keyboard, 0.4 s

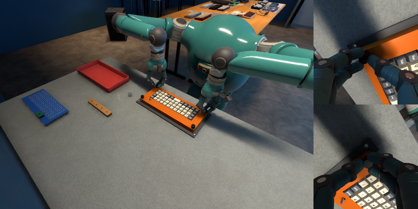R 5 456 621, -1 100 0, 97 1 24, 4, tips 0 -11 145, 12 10 146, -12 10 147. L 217 457 447, 0 100 0, -91 1 -41, 4, tips 0 11 145, 12 -11 147, -12 -10 147. Base. Camera 501, 1 69 72, 100 -1 0

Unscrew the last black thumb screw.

R> d2 s2 i1 q51 x4 L> d2 r1 s2 k1 q50 x4
